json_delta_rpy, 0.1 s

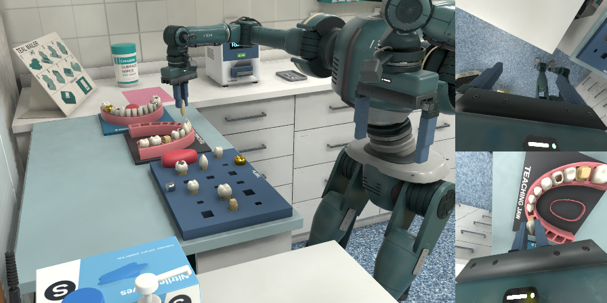R 383 -474 119, 0 1 -100, 96 29 0, 15. L 391 329 251, 0 0 -100, 0 -100 0, 110. Base. Camera 953 765 530, -47 -79 -40, -85 52 -3

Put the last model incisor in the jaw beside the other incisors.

{"right": {"position": {"x": 0.4, "y": 0.1, "z": -9.4}, "grip": 0.00}}
